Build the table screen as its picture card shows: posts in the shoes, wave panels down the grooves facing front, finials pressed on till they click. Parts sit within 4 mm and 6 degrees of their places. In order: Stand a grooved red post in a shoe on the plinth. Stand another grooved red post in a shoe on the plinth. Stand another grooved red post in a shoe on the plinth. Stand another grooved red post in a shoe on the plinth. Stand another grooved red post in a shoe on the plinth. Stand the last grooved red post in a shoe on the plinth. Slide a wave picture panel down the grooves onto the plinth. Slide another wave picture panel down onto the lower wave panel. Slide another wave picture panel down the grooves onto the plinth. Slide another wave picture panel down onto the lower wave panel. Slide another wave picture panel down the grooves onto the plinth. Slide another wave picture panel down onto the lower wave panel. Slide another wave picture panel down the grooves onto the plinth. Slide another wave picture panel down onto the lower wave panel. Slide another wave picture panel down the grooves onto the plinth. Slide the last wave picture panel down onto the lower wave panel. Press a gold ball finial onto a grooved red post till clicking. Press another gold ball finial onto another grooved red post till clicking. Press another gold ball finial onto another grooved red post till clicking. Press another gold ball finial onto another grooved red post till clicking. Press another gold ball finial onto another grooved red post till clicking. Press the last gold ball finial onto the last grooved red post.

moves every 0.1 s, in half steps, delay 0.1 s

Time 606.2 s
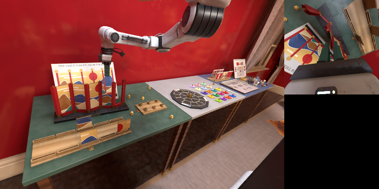C528 R456576437500600500515500401016e537524466

R546508433500486500500
R551542429500484500500
R552560426500482500500e520538485
R550566425500482500500e520538485
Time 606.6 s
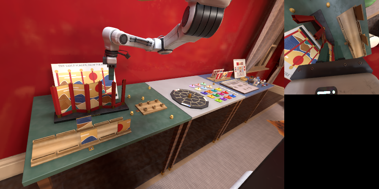C528 R466582422500600501527501404020e541530464

R550568427498482500500
R550568427498482498500
R550568427500484500500
R550568427500484500500
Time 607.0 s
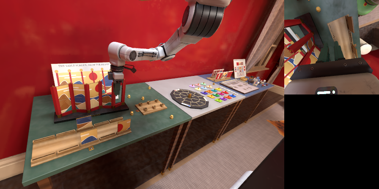C528 R477597407500600500539500408020e544539460

R551566429500484500500
R551566429500482500500
R546566435500484500500
R536564449500488500500
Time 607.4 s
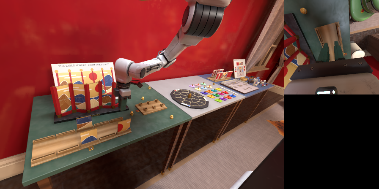C528 R487611392500600501550500413020e545547454

R521560468
R510554486500496500500
R504548497
R500540500
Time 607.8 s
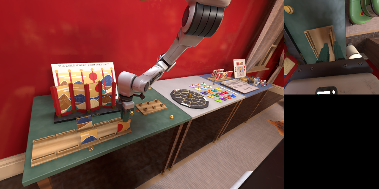C528 R490623388500600501553500415020e545551451

R500526500
R500510500
R500502500
hold
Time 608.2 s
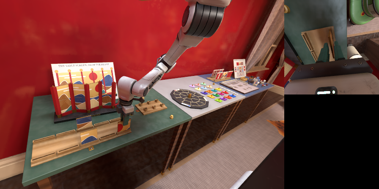C528 R490627388500600501553500415020e545552450

hold
hold
R500498500498500500480
hold
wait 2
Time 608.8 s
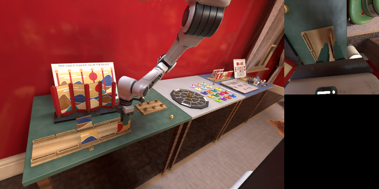C528 R490627388500600500553500415020e546552451

hold
hold
hold
hold
